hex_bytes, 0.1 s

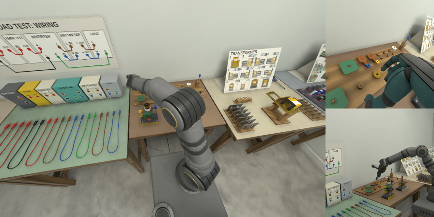R -93 489 530, -22 92 31, 82 0 58, 39, tips 13 4 97, 13 75 98, 5 36 63. Base. Head -10 52. Camera 613, 0 79 62, 100 0 0

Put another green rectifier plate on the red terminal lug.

82A7958CB7A47F58DA82A800800800800800800800800800800800800800800
